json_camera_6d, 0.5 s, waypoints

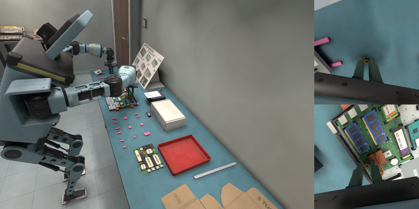R -211 -81 1250, -9 81 58, -98 1 -18, 19. L -466 -327 1597, -9 81 58, 99 12 -2, 12. Base. Camera 713, 9 -81 -58
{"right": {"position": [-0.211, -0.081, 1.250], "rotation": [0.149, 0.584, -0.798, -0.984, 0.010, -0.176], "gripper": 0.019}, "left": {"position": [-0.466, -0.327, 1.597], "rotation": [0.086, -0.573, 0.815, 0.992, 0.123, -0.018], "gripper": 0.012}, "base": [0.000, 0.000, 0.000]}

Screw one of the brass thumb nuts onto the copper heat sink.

{"right": {"position": [-0.208, -0.088, 1.240], "rotation": [0.157, 0.591, -0.791, -0.983, 0.017, -0.183], "gripper": 0.019}, "left": {"position": [-0.463, -0.334, 1.586], "rotation": [0.086, -0.568, 0.819, 0.992, 0.127, -0.016], "gripper": 0.000}, "base": [0.000, 0.000, 0.000]}
